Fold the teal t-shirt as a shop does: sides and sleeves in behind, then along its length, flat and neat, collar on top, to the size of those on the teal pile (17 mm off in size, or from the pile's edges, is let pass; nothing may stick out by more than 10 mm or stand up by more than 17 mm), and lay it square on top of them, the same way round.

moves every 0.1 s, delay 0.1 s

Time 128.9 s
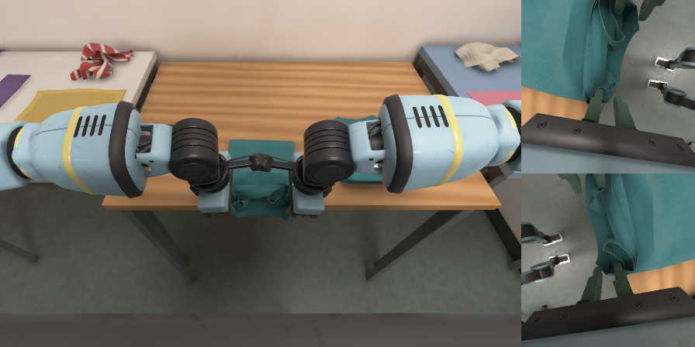C554 R516623318486598514502486599022e596548295 L484622318514598514499514401022e401557294 E500554

R500501491502500500500 L500501491502500500500
R500499492504500500500 L501499491504500500500e499497500
R501497492506500500500 L500497492506500500500
R501495492508500499503 L500494492508500500504
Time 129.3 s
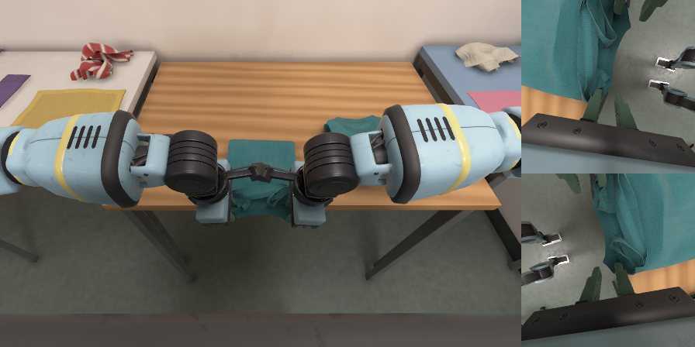C554 R516624314486597518501482598025e597548295 L483622315514597518499518402025e400557294 E500554

R500493490511500499500 L500492491511500500500
R499492489513500500500e499497501 L500492490513500500500
R500494492510500500500 L500495492510500500500
R500497495507500500504 L500498494507500500503
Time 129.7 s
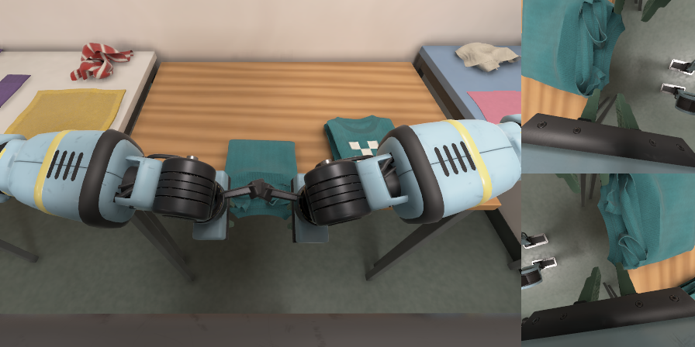C554 R515620310487593534501466594028e598547295 L483619310515593533499534406029e399556294 E500554

R500499495509500500500 L500499495509500500500
R500501493511500500500 L500500493511501501503
R500501492513500499500 L501500491513501500500
R499500492513500499505 L501499492514500500503
